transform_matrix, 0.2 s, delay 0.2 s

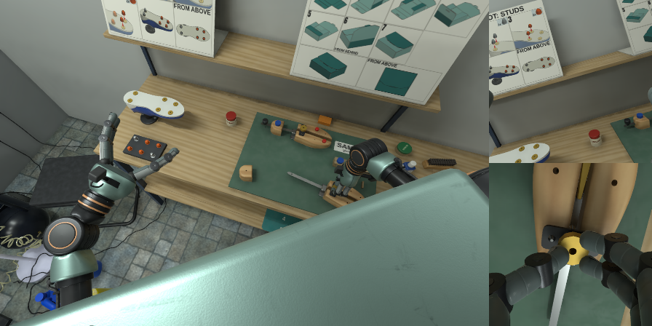R 303 -442 85, 0 0 -100, -85 53 0, 8, tips 0 -10 142, 12 16 146, -12 15 145. L 466 99 428, 71 -70 11, -65 -70 -31, 126, tips 0 75 145, 12 -74 147, -12 -74 147. Base. Camera 110 -21 863, 44 -15 -88, -33 -95 0
right matrix: -0.534 -0.845 0.003 0.303 -0.845 0.534 -0.001 -0.442 -0.001 -0.003 -1.000 0.085; gripper: 0.008; thumb: 0.000 -0.010 0.142; index: 0.012 0.016 0.146; middle: -0.012 0.015 0.145
left matrix: -0.288 -0.646 0.707 0.466 -0.148 -0.699 -0.699 0.099 0.946 -0.306 0.106 0.428; gripper: 0.126; thumb: 0.000 0.075 0.145; index: 0.012 -0.074 0.147; middle: -0.012 -0.074 0.147
base: 0.000 0.000 0.000

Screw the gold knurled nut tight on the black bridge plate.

right matrix: -0.994 -0.106 -0.006 0.301 -0.106 0.994 0.001 -0.444 0.006 0.002 -1.000 0.079; gripper: 0.000; thumb: 0.000 -0.003 0.140; index: 0.012 0.005 0.143; middle: -0.012 0.005 0.142
left matrix: -0.287 -0.647 0.707 0.466 -0.148 -0.699 -0.699 0.099 0.946 -0.305 0.105 0.428
